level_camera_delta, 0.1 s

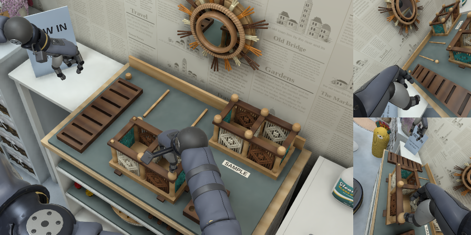R -10 964 666, 1 100 -2, -40 2 92, 21, tips 16 21 125, 15 72 126, 6 43 74, -10 40 66, -21 39 60. L -312 915 955, 0 100 0, -85 0 -53, 21, tips 15 -22 125, 15 -72 126, 6 -43 74, -10 -40 66, -21 -39 60. Base. Camera 1931, 1 76 65, 100 -1 0

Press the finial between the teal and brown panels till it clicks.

R501489505502499501501t500500500i500500500m500500500r500500500l500500500 L500499500500500500499t500500500i500500500m500500500r500500500l500500500 B500500500
